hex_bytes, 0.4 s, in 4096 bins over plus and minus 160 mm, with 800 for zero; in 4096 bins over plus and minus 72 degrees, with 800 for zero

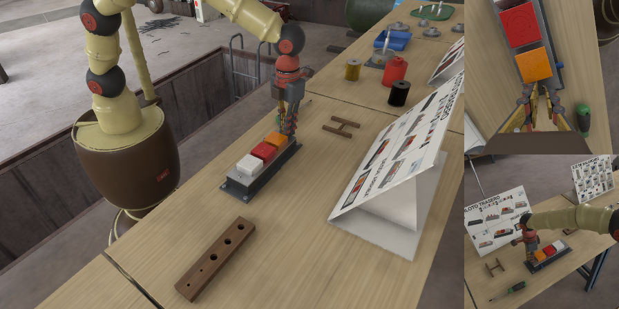R 120 563 762, 0 100 0, -59 0 81, 13. Base. Camera 628, -5 65 76, 100 8 0

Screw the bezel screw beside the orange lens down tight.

81583B801801804390E61800800800
